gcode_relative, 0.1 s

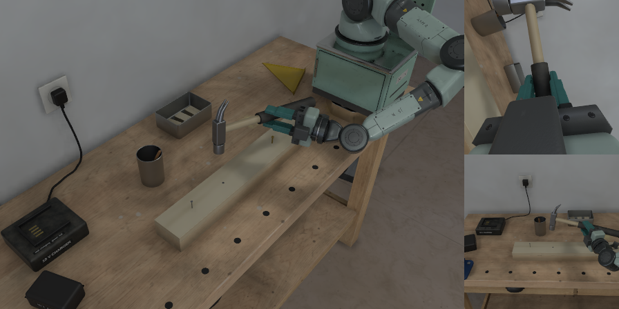R 467 -30 1088, 33 -94 4, -12 0 99, 31. Camera 1288 535 1840, -57 -48 -67, -65 76 1

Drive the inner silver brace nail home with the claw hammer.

G91 G1 X0.0 Y0.0 Z0.0 A-0.1 B-0.2 C0.0 S0.0
